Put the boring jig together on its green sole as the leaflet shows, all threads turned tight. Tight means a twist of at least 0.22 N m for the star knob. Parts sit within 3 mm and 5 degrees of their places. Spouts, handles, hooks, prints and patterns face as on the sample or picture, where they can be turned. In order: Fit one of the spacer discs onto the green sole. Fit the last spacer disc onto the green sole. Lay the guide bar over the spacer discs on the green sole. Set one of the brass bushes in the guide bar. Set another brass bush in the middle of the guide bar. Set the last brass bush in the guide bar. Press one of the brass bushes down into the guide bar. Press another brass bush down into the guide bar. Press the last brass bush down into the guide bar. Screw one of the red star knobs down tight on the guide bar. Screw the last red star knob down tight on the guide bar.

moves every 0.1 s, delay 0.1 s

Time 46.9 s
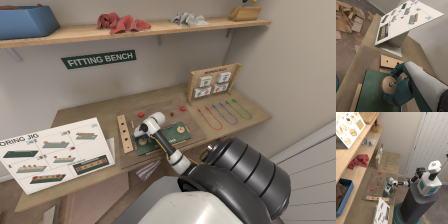C547 R460663340500600500400500504046t515514625i524575625m505575625r490543555l478542551e528635279 E458546

R499504499
R499503499
hold
R500500499
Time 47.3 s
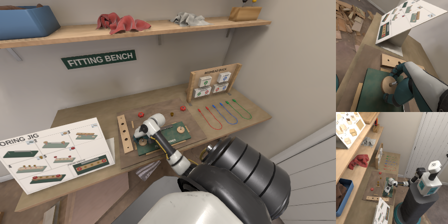C547 R460665340500600500400500504046t515514625i524575625m505575625r490543555l478542551e528635279 E458546

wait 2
R500499499t501519497i499490499m500490498
Rt500499500i500499500m500499500
R499498499t500498500i500502500m500502500
R499497499t500496500i500504500m500504500
R499491499t500492500i500510500m500510500r500499502l500499501
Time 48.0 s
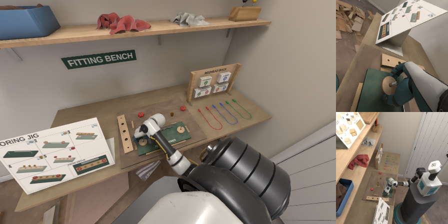C547 R460665340500600500400500504052t515511625i524578626m505578626r490543555l478542551e528635279 E458546

R498484500500499499500t500488500i500515500m500515500r501496504l501497503
R493474503501497499500t500492500i500511500m501511500r500499505l500499504
R486467507500495500500t500497500r500499503l501499503
R474468514500491500500r500501505l500501504
